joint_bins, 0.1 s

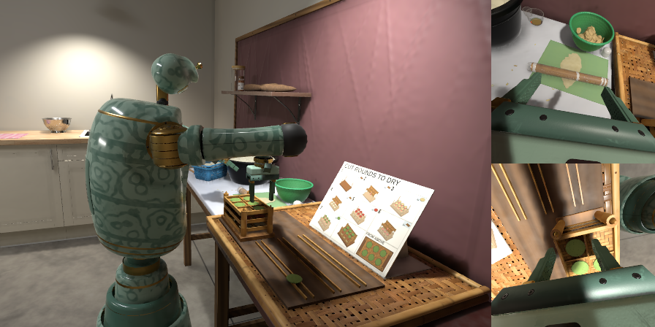R joints 105 23 -101 109 -117 97 146, 426 -56 185, -1 -1 -100, -100 0 1, 66. L joints 39 98 -52 136 39 -50 -90, 461 403 203, 77 4 -64, 5 -100 -1, 110. Torso joints 289. Base. Camera -45 -1102 563, 35 91 -21, 93 -35 3

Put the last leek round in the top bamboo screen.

130 143 126 138 127 128 123 153 128 128 128 128 127 129 128 255 128 128 128 128
